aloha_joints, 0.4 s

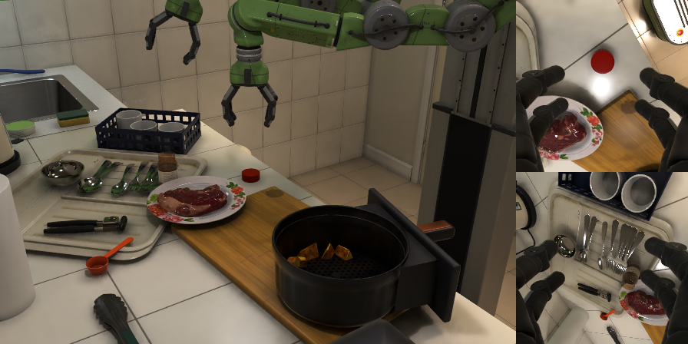R joints 20 20 77 22 141 117 -34, 653 -412 300, 38 -14 -91, -82 41 -41, 82, tips 18 -49 146, 18 49 147, -18 49 147, -18 -49 147. L joints -40 47 31 23 137 124 141, 542 -193 159, 0 0 -100, -80 60 0, 71, tips 18 44 147, 18 -44 147, -18 -44 147, -18 44 147. Torso joints 828. Camera 1182 883 622, -47 -77 -44, -85 53 -1
[-0.703, 0.814, 0.534, 0.393, 2.389, 2.160, 2.453, 0.57, 0.018, 0.044, 0.147, 0.018, -0.044, 0.147, -0.018, -0.044, 0.147, -0.018, 0.044, 0.147, 0.356, 0.355, 1.342, 0.386, 2.459, 2.037, -0.588, 0.65, 0.018, -0.049, 0.146, 0.018, 0.049, 0.147, -0.018, 0.049, 0.147, -0.018, -0.049, 0.147, 0.828]

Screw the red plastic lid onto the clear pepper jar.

[-0.701, 0.827, 0.516, 0.412, 2.374, 2.184, 2.437, 0.57, 0.018, 0.044, 0.147, 0.018, -0.044, 0.147, -0.018, -0.044, 0.147, -0.018, 0.044, 0.147, 0.355, 0.368, 1.348, 0.372, 2.454, 2.047, -0.592, 0.65, 0.018, -0.049, 0.146, 0.018, 0.049, 0.147, -0.018, 0.049, 0.147, -0.018, -0.049, 0.147, 0.803]
